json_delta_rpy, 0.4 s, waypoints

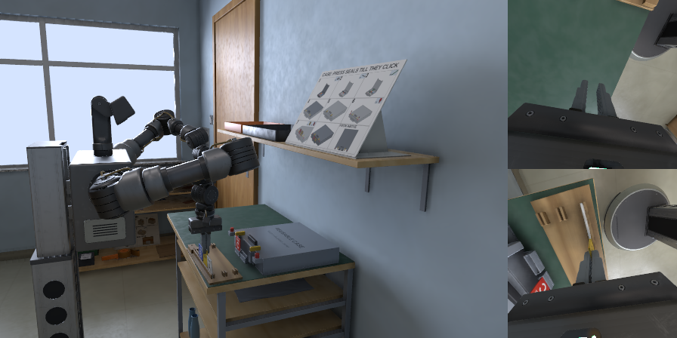R 374 -112 864, 0 0 -100, -100 -3 0, 2. L 463 281 951, 0 0 -100, -100 -2 0, 18. Base. Camera 70 -1346 1381, 36 92 -17, 93 -37 1

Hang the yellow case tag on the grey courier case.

{"right": {"position": {"x": 18.6, "y": 1.8, "z": 27.2}, "rotation": {"roll": 0.0, "pitch": -0.1, "yaw": 0.0}, "grip": 0.03}, "left": {"position": {"x": -0.4, "y": 0.3, "z": -0.1}}}
